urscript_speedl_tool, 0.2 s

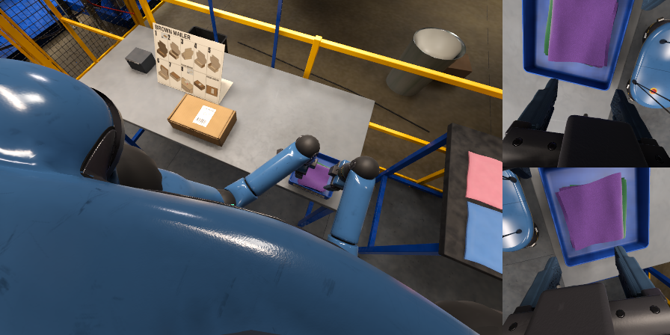R 325 748 274, -3 98 22, 41 -18 89, 75. L 215 749 325, 19 98 12, -41 19 -89, 75. Base. Camera 896, 0 92 40, 100 0 0

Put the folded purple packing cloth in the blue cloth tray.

speedl(in_tool([0.006, -0.009, -0.133, -0.18, 0.01, -0.02]), a=5) # right
rq_move(34) # right
speedl(in_tool([-0.051, 0.009, -0.140, 0.18, 0.02, 0.02]), a=5) # left
rq_move(35) # left
set_base([0.000, 0.000, 0.00])
